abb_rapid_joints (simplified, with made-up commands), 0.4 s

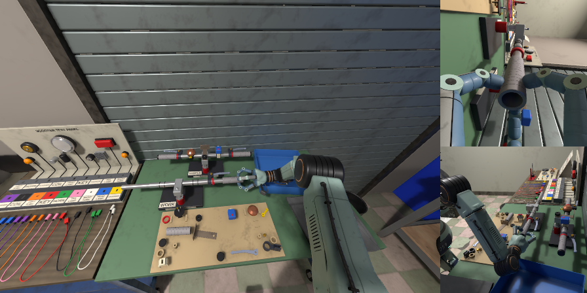R joints 14 65 75 76 96 -122, 537 104 114, -2 100 -7, 45 8 89, 26, tips 0 -23 132, 20 10 132, -15 11 131. Torso joints 279. Base. Camera 58 207 740, 77 -2 -64, -3 -100 0
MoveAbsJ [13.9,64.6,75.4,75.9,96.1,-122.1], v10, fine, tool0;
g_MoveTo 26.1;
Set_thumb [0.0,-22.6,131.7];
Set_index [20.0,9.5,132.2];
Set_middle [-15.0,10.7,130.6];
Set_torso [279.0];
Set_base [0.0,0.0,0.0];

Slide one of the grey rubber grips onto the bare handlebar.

MoveAbsJ [13.3,64.3,76.5,76.2,95.6,-77.4], v20, fine, tool0;
g_MoveTo 11.7;
Set_thumb [0.0,-14.0,127.3];
Set_index [4.7,4.0,123.1];
Set_middle [-7.7,3.6,124.6];
Set_base [-0.1,0.0,0.0];
